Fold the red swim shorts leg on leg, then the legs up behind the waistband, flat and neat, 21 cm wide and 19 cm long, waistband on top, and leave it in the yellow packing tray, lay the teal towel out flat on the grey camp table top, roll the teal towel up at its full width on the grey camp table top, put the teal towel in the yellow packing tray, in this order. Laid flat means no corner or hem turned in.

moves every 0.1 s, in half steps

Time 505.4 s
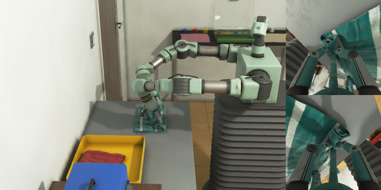C526 R516760733537593499593463498008t500490645i510508646m489506647e553682767 L514761692539592499408539502003t500508646i508494647m491495647e544686649

R490506503500500508500 L490504501501500510500
R494506502500500506500 L494506500
L498504499501500504500
hold
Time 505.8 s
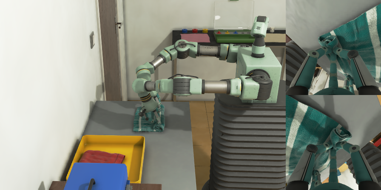C526 R514762733533594499594467498008t500490646i510508646m489506647e553682767 L512762692535594499406535502003t500508646i508493647m491495647e544686648

R502498501501500502500
hold
hold
R500498500t500526482m534481470 L501500498498500501500i467521469m536520467
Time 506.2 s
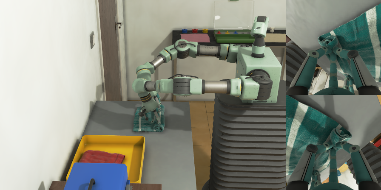C526 R514762734532595499595468498008t500490646i510508646m489506647e553682767 L512762692534594500406534502003t500508646i508493647m491495647e544686648

R500496500502500501500t500516489i478484482m524486481 L501498498t500483488i477515480m525515479
R500496500t500497497i498496495m503498494 L500496500499502502500t500505497i499502495m503502494
R501494502501500504500t500482501i514506500m487508500 L502494499499500504500t500520500i516493500m485492499
R501492502500500508500t500481501i517508501m485510500 L502492499500500508500t500523501i519491501m482489500
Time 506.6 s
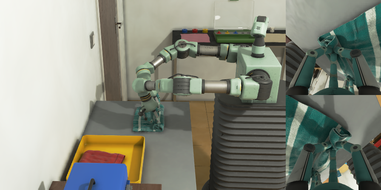C526 R513761734532595500595468498015t500484645i513508645m486507645e553682767 L512762692533594499406533502010t500514645i511493644m489495644e544686648

R502490501501500510500t500482502i518509502m484511502 L502490499501500510500t500521502i520489502m480487502
R504486501502500514500t500493501i509504501m487509501 L504486499500500515500t500508501i509495501m485490501
R506484500500500516500t500499500i502501500 L506484498500500516500t500501500m495497500
R506482500501500518500t500502500m500500501 L508482500499500519500t500497500i499501500m501501500
